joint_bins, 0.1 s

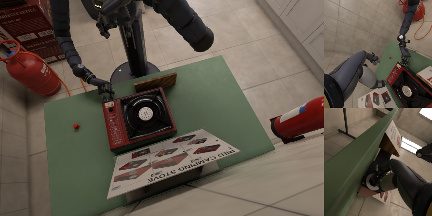R joints 12 22 -45 101 81 -28 -138, 480 60 48, 83 49 -26, -51 86 0, 2, tips 15 36 124, 24 53 126, 5 54 125, -10 40 59, -21 40 54. L joints 81 51 -26 134 100 -100 -2, 367 170 433, 41 11 -91, -26 97 0, 60, tips 15 -9 124, 24 -84 125, 6 -85 125, -10 -40 66, -21 -39 60. Torso joints 714. Base. Camera 806 435 902, -37 -8 -92, -23 97 1

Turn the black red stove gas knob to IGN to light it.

132 130 125 131 110 123 140 0 128 128 128 128 128 128 128 128 128 128 128 128 128 128 128 128 128 128 128 128 128 128 160 128 128 128 128 128 128 128 128 128 128 128 128 128 128 128 128 128 128 128
